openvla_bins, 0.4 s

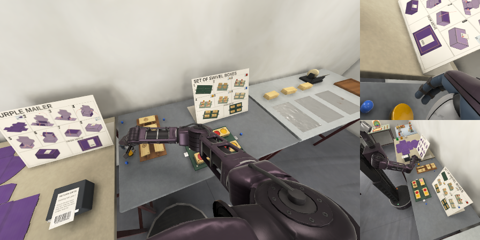R -275 159 651, 0 66 75, -90 -32 28, 51, tips 13 8 104, 20 71 105, 5 71 105, -8 34 55, -18 33 50. Base. Camera 646, 0 -66 -76

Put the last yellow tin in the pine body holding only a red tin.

124 143 143 129 128 128 160 128 128 128 128 128 128 128 128 128 128 128 128 128 128 128 128 128 128
